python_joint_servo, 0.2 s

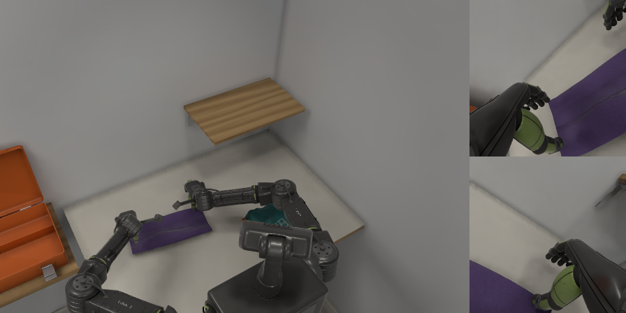R joints 80 21 -99 76 28 -65 89, 668 -109 37, 27 -6 -96, 94 -21 28, 70, tips 15 4 124, 21 89 125, 4 90 125, -13 90 122, -27 90 109. L joints 91 40 -104 91 57 -48 56, 610 165 70, 7 -2 -100, -98 19 -7, 70, tips 15 -5 124, 21 -89 125, 4 -89 126, -13 -89 122, -27 -88 110. Torso joints 366. Base. Camera -386 420 1429, 59 -41 -70, -54 -84 5
right.servo_j([1.399, 0.371, -1.720, 1.333, 0.490, -1.141, 1.560])
right.gripper.move(0.070)
right.move_thumb(0.015, 0.004, 0.124)
right.move_index(0.021, 0.089, 0.125)
right.move_middle(0.004, 0.090, 0.125)
right.move_ring(-0.013, 0.090, 0.122)
right.move_little(-0.027, 0.090, 0.109)
left.servo_j([1.595, 0.700, -1.816, 1.581, 0.991, -0.835, 0.979])
left.gripper.move(0.070)
left.move_thumb(0.015, -0.005, 0.124)
left.move_index(0.021, -0.089, 0.125)
left.move_middle(0.004, -0.089, 0.126)
left.move_ring(-0.013, -0.089, 0.122)
left.move_little(-0.027, -0.088, 0.110)
torso.move(0.366)
base.move(0.000, 0.000, 0.000)

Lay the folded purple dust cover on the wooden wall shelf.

right.servo_j([1.400, 0.366, -1.718, 1.316, 0.494, -1.131, 1.552])
right.move_thumb(0.015, 0.005, 0.124)
right.move_ring(-0.013, 0.090, 0.121)
right.move_little(-0.028, 0.091, 0.108)
left.servo_j([1.628, 0.703, -1.850, 1.600, 1.015, -0.845, 0.994])
left.gripper.move(0.069)
left.move_ring(-0.013, -0.090, 0.122)
left.move_little(-0.028, -0.091, 0.108)
torso.move(0.363)
